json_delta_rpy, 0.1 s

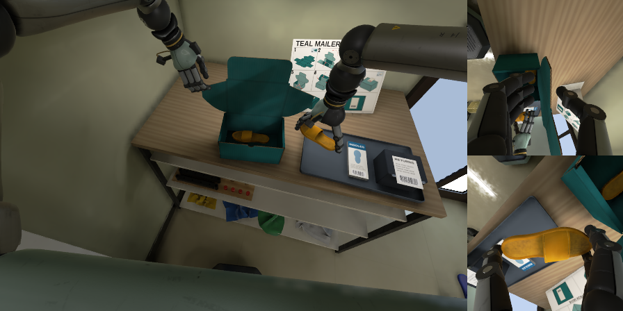R 602 -237 974, 6 -6 -100, 71 70 0, 126, tips 0 -80 142, 23 71 147, 0 82 142, -23 71 148. L 712 170 1082, 18 -37 -91, 98 -5 21, 36, tips 0 28 145, 23 -26 147, 0 -26 147, -23 -26 147. Base. Head 6 54. Camera 129 7 1483, 57 6 -82, 10 -99 0

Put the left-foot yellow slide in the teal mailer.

{"right": {"position": {"x": 2.0, "y": 17.2, "z": 1.5}, "rotation": {"roll": 0.0, "pitch": -0.2, "yaw": 4.5}}}
